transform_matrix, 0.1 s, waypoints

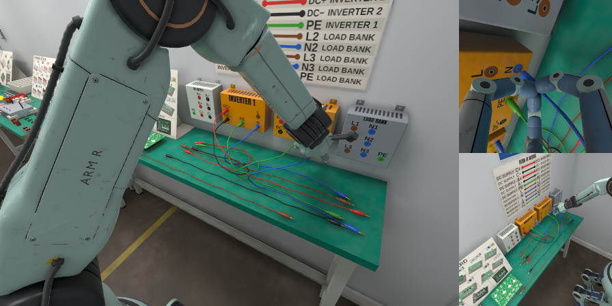R 599 -178 126, 74 0 -68, -66 19 -72, 1, tips 0 -5 131, 9 2 132, -10 4 133. Camera -2 -275 519, 66 47 -58, 55 -84 -6
matrix: -0.128 -0.665 0.736 0.599 -0.981 0.192 0.002 -0.178 -0.142 -0.722 -0.677 0.126; gripper: 0.001; thumb: 0.000 -0.005 0.131; index: 0.009 0.002 0.132; middle: -0.010 0.004 0.133

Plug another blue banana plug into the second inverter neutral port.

matrix: -0.133 -0.667 0.733 0.604 -0.980 0.201 0.006 -0.177 -0.151 -0.717 -0.680 0.124; gripper: 0.000; thumb: 0.000 0.002 0.126; index: -0.006 -0.002 0.122; middle: 0.004 -0.003 0.121
